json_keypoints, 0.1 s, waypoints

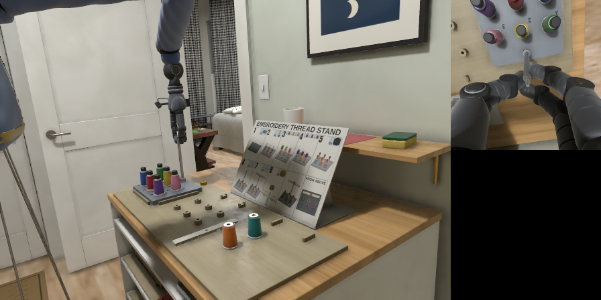R 693 103 216, 0 0 -100, 13 99 0, 0, tips 0 -9 176, 15 14 178, -15 1 174. Camera 344 -1099 422, 40 89 -21, 90 -42 -8
{"arm": {"points": [693.6, 102.6, 335.8, 691.8, 92.6, 215.8, 694.4, 112.5, 215.8], "thumb": [0.0, -9.1, 175.7], "index": [15.2, 13.5, 178.3], "middle": [-15.2, 0.9, 173.6]}}

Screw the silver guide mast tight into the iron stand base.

{"arm": {"points": [687.0, 97.6, 335.6, 677.9, 91.5, 215.7, 694.0, 103.4, 215.6], "thumb": [0.0, 12.0, 163.8], "index": [15.2, -8.8, 168.2], "middle": [-15.2, -6.5, 169.6]}}
